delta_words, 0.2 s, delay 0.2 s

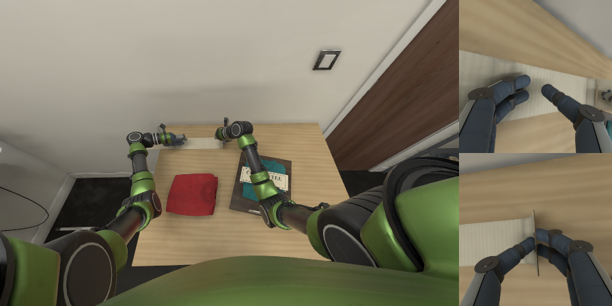R -33 718 533, -7 90 44, 100 6 2, 0, tips 0 -7 144, 12 7 147, -12 5 146. L -267 738 536, 52 73 44, 81 -59 2, 15, tips 0 16 146, 12 -15 146, -12 -16 146. Base. Camera 767, 0 85 52, 100 0 0

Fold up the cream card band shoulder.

R left 15 down 3 tipright 21t500516491i500485493m500488493 L down 2 tipaway 0 open 5t500500499i500500500m500491502 B500500500
